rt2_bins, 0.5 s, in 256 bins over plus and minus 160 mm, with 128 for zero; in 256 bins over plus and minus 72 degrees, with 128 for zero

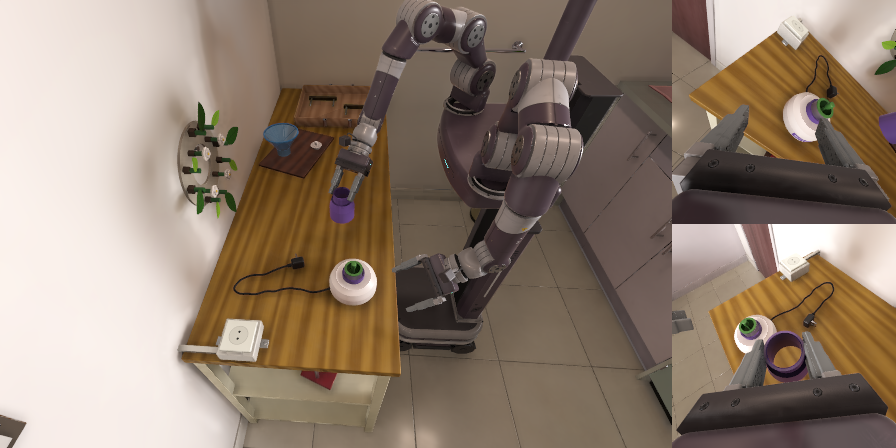R 452 142 229, 35 68 -65, 89 -45 0, 51. L 281 402 145, 80 6 -59, 32 -88 34, 94. Base. Camera 427 853 897, 4 -66 -75, -100 -5 -1

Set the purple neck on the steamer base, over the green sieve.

0 97 210 125 128 128 151 144 128 128 128 128 128 128 0 128 128 128
